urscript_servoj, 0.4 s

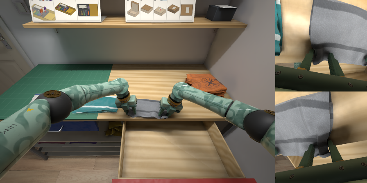R joints 69 27 -80 66 102 -80 65, 562 -153 799, 2 24 -97, -11 -96 -24, 38. L joints 81 5 -104 43 123 -71 48, 580 40 799, -3 -24 -97, -10 -97 24, 39. Torso joints 328. Base. Head 0 43. Camera 152 0 1370, 73 0 -68, 0 -100 0
servoj([1.2039, 0.4746, -1.3876, 1.1558, 1.7736, -1.3978, 1.1378]) # right
rq_move(168) # right
servoj([1.4105, 0.0828, -1.8203, 0.7502, 2.1391, -1.2373, 0.8458]) # left
rq_move(165) # left
set_torso([0.328])
set_base([0.000, 0.000, 0.0000])
set_head([0.0014, 0.7499])

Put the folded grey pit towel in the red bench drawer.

servoj([1.2018, 0.4758, -1.3875, 1.1592, 1.7666, -1.3921, 1.1380]) # right
rq_move(186) # right
servoj([1.4080, 0.0795, -1.8183, 0.7419, 2.1406, -1.2408, 0.8375]) # left
rq_move(183) # left
set_base([0.000, 0.000, 0.0001])
set_head([0.0018, 0.7510])
